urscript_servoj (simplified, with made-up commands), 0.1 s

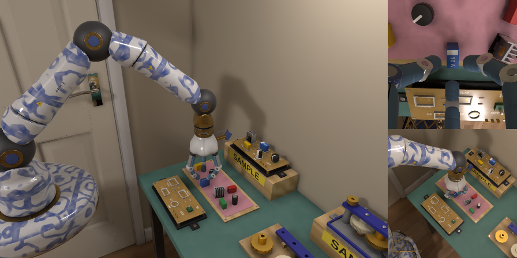R joints -22 41 -20 92 17 50 95, 563 70 60, 0 0 -100, -17 -99 0, 29, tips 0 -23 146, 20 11 146, -19 11 146. Torso joints 521. Base. Camera 412 -693 658, 14 86 -49, 99 -17 -2
servoj([-0.3896, 0.7157, -0.3547, 1.6072, 0.2983, 0.8749, 1.6630])
rq_move(202)
set_thumb([0.000, -0.023, 0.146])
set_index([0.020, 0.011, 0.146])
set_middle([-0.019, 0.011, 0.146])
set_torso([0.521])
set_base([0.000, 0.000, 0.0000])

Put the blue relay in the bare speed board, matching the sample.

servoj([-0.3818, 0.7402, -0.3450, 1.6104, 0.3062, 0.8467, 1.6499])
rq_move(203)
set_index([0.020, 0.011, 0.147])
set_middle([-0.019, 0.011, 0.147])
set_base([0.000, 0.000, 0.0001])
